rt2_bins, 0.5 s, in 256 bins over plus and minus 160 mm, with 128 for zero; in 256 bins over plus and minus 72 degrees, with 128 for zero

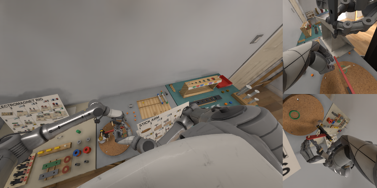R 359 2 287, 100 0 -10, -5 90 -43, 14, tips 16 35 134, 26 66 135, 6 66 135, -11 47 60. L 412 9 162, -30 4 -95, 14 99 0, 10, tips 16 -37 134, 25 -64 135, 7 -64 135, -11 -65 131. Base. Head -24 52. Camera 123 -30 852, 56 -25 -79, -41 -91 0

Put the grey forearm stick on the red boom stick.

0 102 119 39 97 123 120 255 128 128 128 128 128 128 128 128 128 128 128 128 128 128 128 128 128 128 229 128 128 128 128 128 128 128 128 128 128 128 128 128 128 128 128 128
